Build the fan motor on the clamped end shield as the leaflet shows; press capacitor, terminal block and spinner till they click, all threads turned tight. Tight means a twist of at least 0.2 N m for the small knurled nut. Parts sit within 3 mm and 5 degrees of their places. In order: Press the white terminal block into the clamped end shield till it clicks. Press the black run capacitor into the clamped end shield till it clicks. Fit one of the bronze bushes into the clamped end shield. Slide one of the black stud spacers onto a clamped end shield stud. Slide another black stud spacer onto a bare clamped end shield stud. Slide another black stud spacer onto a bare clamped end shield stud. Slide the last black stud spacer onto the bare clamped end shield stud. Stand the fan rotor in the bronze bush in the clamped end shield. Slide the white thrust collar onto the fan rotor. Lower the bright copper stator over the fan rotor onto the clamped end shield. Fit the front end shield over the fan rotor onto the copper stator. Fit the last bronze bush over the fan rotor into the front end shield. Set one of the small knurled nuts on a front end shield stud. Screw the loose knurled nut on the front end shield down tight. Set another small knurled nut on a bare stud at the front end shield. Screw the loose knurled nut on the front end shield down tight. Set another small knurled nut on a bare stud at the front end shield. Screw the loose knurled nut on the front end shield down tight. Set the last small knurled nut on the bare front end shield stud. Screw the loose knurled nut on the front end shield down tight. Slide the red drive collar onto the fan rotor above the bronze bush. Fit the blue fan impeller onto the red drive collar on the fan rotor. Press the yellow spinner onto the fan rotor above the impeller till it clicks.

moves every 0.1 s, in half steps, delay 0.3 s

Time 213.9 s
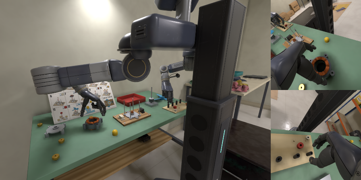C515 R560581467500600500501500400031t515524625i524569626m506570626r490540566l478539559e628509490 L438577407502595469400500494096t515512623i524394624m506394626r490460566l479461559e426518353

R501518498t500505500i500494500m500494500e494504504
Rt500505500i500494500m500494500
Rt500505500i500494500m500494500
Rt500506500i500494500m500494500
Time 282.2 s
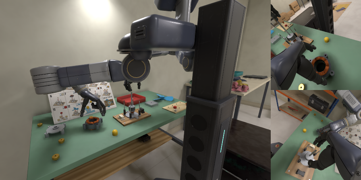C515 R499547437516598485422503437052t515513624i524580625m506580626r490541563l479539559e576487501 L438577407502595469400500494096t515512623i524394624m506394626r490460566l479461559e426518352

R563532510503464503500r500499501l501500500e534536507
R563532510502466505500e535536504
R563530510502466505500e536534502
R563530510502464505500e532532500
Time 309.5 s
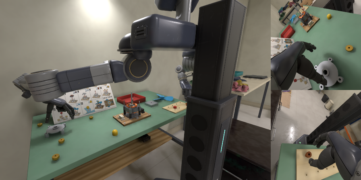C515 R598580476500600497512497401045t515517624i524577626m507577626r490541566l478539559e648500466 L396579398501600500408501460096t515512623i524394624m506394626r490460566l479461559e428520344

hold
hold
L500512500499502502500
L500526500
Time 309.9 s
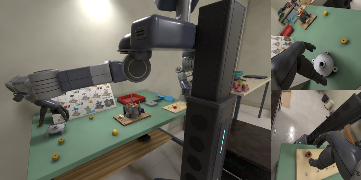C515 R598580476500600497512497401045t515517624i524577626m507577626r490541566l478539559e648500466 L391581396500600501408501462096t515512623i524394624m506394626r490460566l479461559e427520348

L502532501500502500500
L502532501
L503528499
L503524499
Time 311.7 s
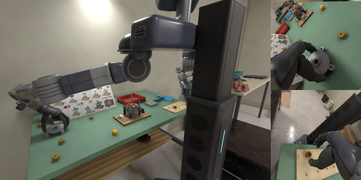C515 R598580476500600497512497401045t515517624i524577626m507577626r490541566l478539559e648500466 L391591396500600500407500463081t515503624i524408625m506404625r490460566l479461559e427526351

Lt500487501i500506500m500504500r500499498l500499499
Lt500480501i499509501m500507500r500500497l501500497
L502486501t500479501i499509501m500509500l501500497
L502464501i499511500m500510499r500500497l501500497
L512440503t501481500i499511500r500500497e499470482
L529422508500498500500r500500497l500500498e504460465
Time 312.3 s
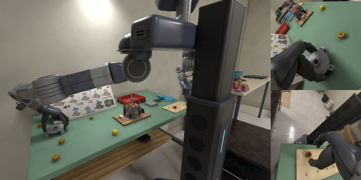C515 R598580476500600497512497401045t515517624i524577626m507577626r490541566l478539559e648500466 L391591396500600500407500463077t515501624i524409625m506408625r490460564l479461558e427526351

L552424517500496500500i499508500r500500497l500500498
L576442526500494500500
L589458532500494500500r500499497l500499498
L592464535501494498500e514496465
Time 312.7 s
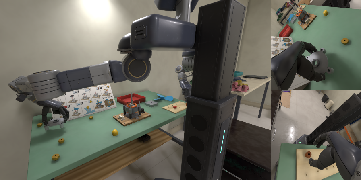C515 R598580476500600497512497401045t515517624i524577626m507577626r490541566l478539559e648500466 L394579397499600500407500463073t515499625i524411625m506409625r491460561l479461555e428520346

L593464536501492498500e512490470
L592464535501492498500r499499499l500499499e509490478
L592464535501494498500e505492487
L592466535501494498500e504492491
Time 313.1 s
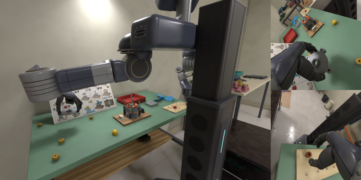C515 R598580476500600497512497401045t515517624i524577626m507577626r490541566l478539559e648500466 L412569404499600500409499459073t515499624i524411625m506409625r491459558l479460552e431518336

L592466535503492499500r500499499l500499499e502492496
L592464533503492499500e498490504
L594464534501494498500e494484510
L592464535500494500500e489480521
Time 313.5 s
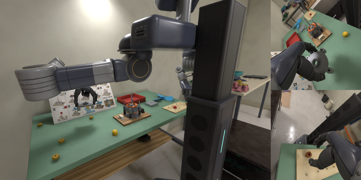C515 R598580476500600497512497401045t515517624i524577626m507577626r490541566l478539559e648500466 L432561412499600499411499454073t515499624i524411625m506409625r490459557l478459552e432516333

L592464535500494500500e486476524
L592464535503494499500e486474529
L592466533503494499500e485472537
L590464532501492498500e485462548
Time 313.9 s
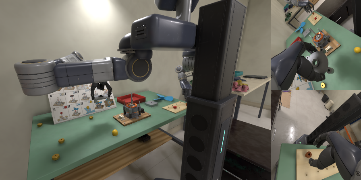C515 R598580476500600497512497401045t515517624i524577626m507577626r490541566l478539559e648499466 L452553420499600499414499449073t515499624i524411625m506409625r490458556l478458551e431512335

L590466532501492498500e487458559
L592464535503494499500
L582482531503494499500e488488573
L569516526e489504565
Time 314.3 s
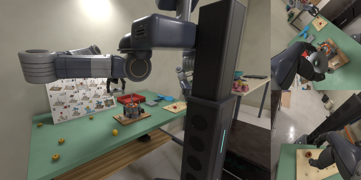C515 R598580476500600497512497401045t515517624i524577626m507577626r490541566l478539559e648500466 L472546428499600499416499445073t515499624i524411625m506409625r490458556l478458551e428504343

L547536517501496498500e493510545
L520538504e497512518
L503528497
hold
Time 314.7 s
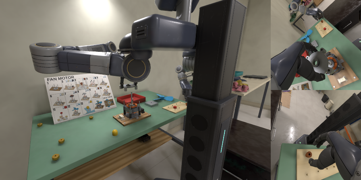C515 R598580476500600497512497401045t515517624i524577626m507577626r490541566l478539559e648500466 L490543435499600500419500442073t515499624i524411625m506409625r490458556l478458551e425500358

L499502497
hold
hold
L501500498502494501500
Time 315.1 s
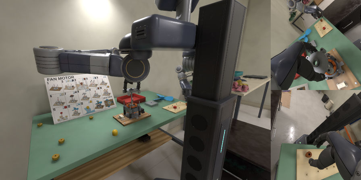C515 R598580476500600497512497401045t515517624i524577626m507577626r490541566l478539559e648500466 L493550436500600500419500441073t515499624i524411625m506409625r490458556l478458551e425502361

L502500496501488503500
L502506494501486503500
L504514495501486503500
L502526496
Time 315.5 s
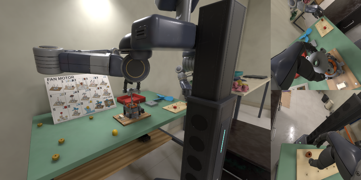C515 R598580476500600497512497401045t515517624i524577626m507577626r490541566l478539559e648500466 L493550436499600500421500438073t515499624i524411625m506409625r490458556l478458551e425501360

L501538498500496500500e499504502
L501540498
L500534496
L502518496
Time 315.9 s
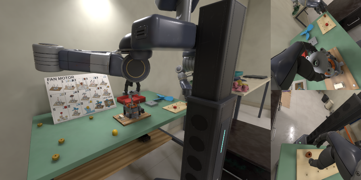C515 R598580476500600497512497401045t515517624i524577626m507577626r490541566l478539559e648500466 L493554436498600500426499432073t515499624i524411625m506409625r490458556l478458551e425499359

L501504498
hold
hold
L499502497
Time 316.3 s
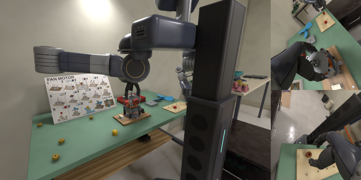C515 R598580476500600497512497401045t515517624i524577626m507577626r490541566l478539559e648500466 L493561436498600500427499432073t515499624i524411625m506409625r490458556l478458551e425502360

L499504497t502482500i498508500r500499500
L501506498
L501506498
L501506498
L501506498
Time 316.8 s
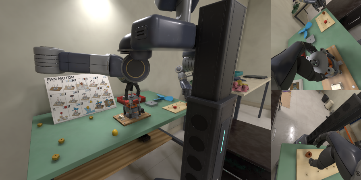C515 R598580476500600497512497401045t515517624i524577626m507577626r490541566l478539559e648500466 L493561436498600500427499432073t516499624i524411625m506409625r490457556l478458551e425502360

hold
hold
hold
L501512498t500482500
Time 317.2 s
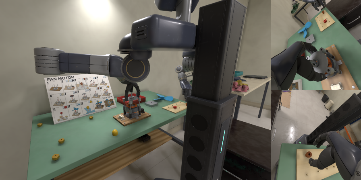C515 R598580476500600497512497401045t515517624i524577626m507577626r490541566l478539559e648500466 L493563436498600500427499432073t516499624i523411625m506409625r490457556l478458551e425503360

L501526498
L501532498
L501530498e501510509
L501522498e498504504
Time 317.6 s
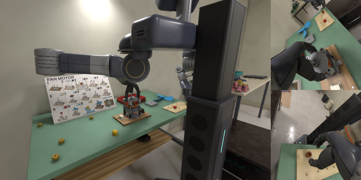C515 R598580476500600497512497401045t515517624i524577626m507577626r490541566l478539559e648500466 L493565436498600500427499432073t516499624i523411625m506409625r490457556l478458551e425504360

L501514498
hold
hold
hold
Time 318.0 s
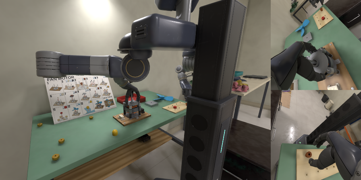C515 R598580476500600497512497401045t515517624i524577626m507577626r490541566l478539559e648499466 L493571436498600500427499432073t516499624i523411625m506409625r490457556l478458551e424506361

R501514498t500506500i500494500m500494500 Lt500491500i500504500m501505500
R501530498 Lt499500500i500501500m500501500
R498534499i500494500m500494500 L499496497t500501500i500498500m500498500
R501528498t500504500i500494500m500494500 L499494497t500502500i500497500m500497500
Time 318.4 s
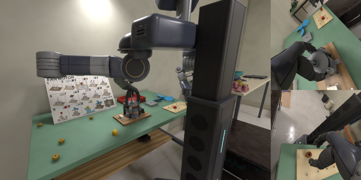C515 R598580476500600497512497401044t515517624i524577626m507577626r490541566l478539559e648500466 L493572435498600500427499432073t516499624i523411625m506409625r490457556l478458551e424506361

R501522498t500504500i500494500m500494500 L501478498t500503500i500496500m500496500
R501516498t500504500i500494500m500494500 L502458496t500507500i500490500m500492500r500501502l500501501
R499508497t500504500i500494500m500494500 L498430495t500505500r500502504l501503503
Rt500505500i500494500m500494500 L489412489500502500500i500495500m500496500r500501503l500501504e508462475
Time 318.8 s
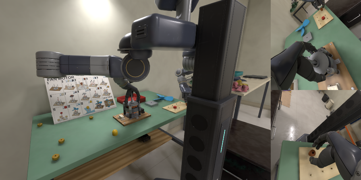C515 R598587476500600496512496401029t515524624i524568626m506568626r490541566l478539559e648504467 L493571436498600500427499432079t516502624i524409625m506407625r490457556l478458551e424506361

Rt500505500i500493500m500494500 L468420472500504500500r500501506l500501503e512480444
Rt500500499i500493500m500497500 L443440453498506499500l500499504e517508416
Rt500503499i499498499m500498499 L425476441498508499500r500501505l501501504e523536401
Rt501509498i499498498m500496498r500500498l501500499 L416510436498510499500r500500502l501501504e530554404
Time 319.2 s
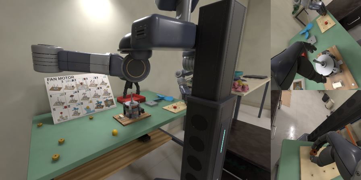C515 R598589476500600497512497401018t515528625i524561626m507561626r490541566l478539559e648506468 L491555434498600501426499432093t515507624i524399625m506400625r490459560l478460554e425500357

R501500498t501512498r500500497l501500497 L415526433498510499500r500500502e539552410
R501498498t501510498i499497499 L417530434498510499500e542546418
R501480498i499496499m499496498r500500497l501500497 L417532434500510500500e543540436
R499460497i499495499m499495498r500500497 L417534434500510500500e542532446
